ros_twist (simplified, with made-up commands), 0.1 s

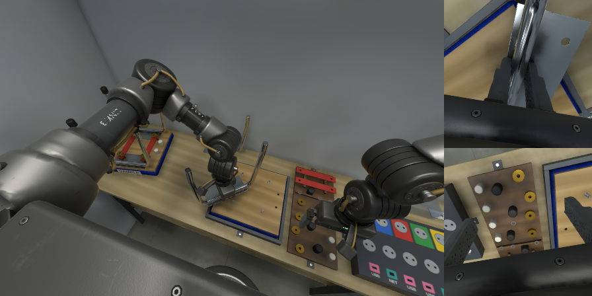R 351 -200 228, 0 0 -100, 0 100 0, 110. L 419 122 104, 1 0 -100, 74 67 0, 18. Base. Camera 124 25 753, 61 21 -76, 32 -95 0

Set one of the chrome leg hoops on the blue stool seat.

right_twist: {linear: {x: 0.000, y: 0.000, z: 0.000}, angular: {x: 0.00, y: 0.00, z: 0.00}}
right_gripper: {position: 0.110}
left_twist: {linear: {x: -0.072, y: -0.153, z: 0.029}, angular: {x: 0.06, y: 0.01, z: -1.37}}
left_gripper: {position: 0.000}
cmd_vel: {linear: {x: 0.000, y: 0.000}, angular: {z: 0.00}}
